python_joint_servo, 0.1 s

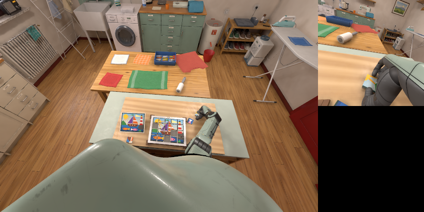R joints -8 30 43 34 -42 -22, 709 211 18, -11 32 -94, 95 32 -1, 23, tips 22 26 129, 22 85 130, 8 52 86, -13 49 76. Torso joints 783. Base. Head 46 55. Camera 80 52 952, 39 41 -82, 72 -69 0
arm.servo_j([-0.147, 0.525, 0.744, 0.585, -0.738, -0.389])
arm.gripper.move(0.023)
arm.move_thumb(0.022, 0.026, 0.129)
arm.move_index(0.022, 0.085, 0.130)
arm.move_middle(0.008, 0.052, 0.086)
arm.move_ring(-0.013, 0.049, 0.076)
torso.move(0.783)
base.move(0.000, 0.000, 0.000)
head.move(0.804, 0.968)

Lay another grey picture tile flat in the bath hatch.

arm.servo_j([-0.147, 0.527, 0.740, 0.587, -0.735, -0.391])
arm.gripper.move(0.008)
arm.move_thumb(0.023, 0.036, 0.127)
arm.move_index(0.024, 0.074, 0.127)
arm.move_middle(0.008, 0.052, 0.082)
arm.move_ring(-0.013, 0.049, 0.073)
head.move(0.802, 0.968)
